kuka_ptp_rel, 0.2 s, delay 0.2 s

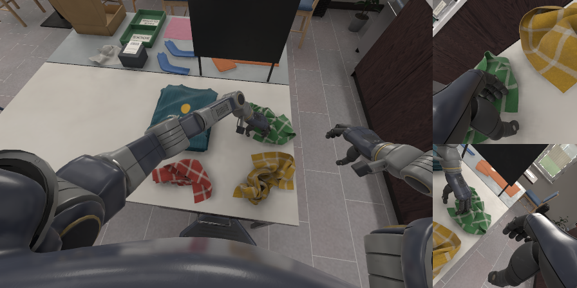R joints 95 98 -122 120 49 -14 37, 402 -328 1022, 17 4 -99, 95 26 17, 73, tips 15 3 124, 21 90 125, 4 90 125, -12 92 122, -27 91 109. L joints -14 53 -49 21 82 -51 -75, 545 -112 819, 0 -3 -100, -9 100 -3, 50, tips 15 -14 124, 21 -79 125, 4 -79 126, -13 -80 122, -27 -82 109. Torso joints 689. Base. Head 8 62. Camera 97 6 1531, 46 7 -88, 14 -99 0

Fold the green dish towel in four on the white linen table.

R: PTP_REL {A1 -0.18, A2 0.04, A3 -0.03, A4 -0.15, A5 0.11, A6 0.04, A7 0.02}
R: GRIP(72.9)
L: PTP_REL {A1 -0.19, A2 0.16, A3 0.11, A4 -0.43, A5 0.16, A6 -0.01, A7 -0.24}
